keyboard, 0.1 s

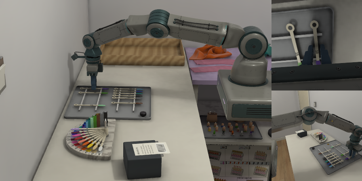R -194 782 1985, 0 100 1, 3 -1 100, 17. Base. Camera 806, 0 37 93, 100 0 0

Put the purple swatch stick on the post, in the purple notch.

> x17
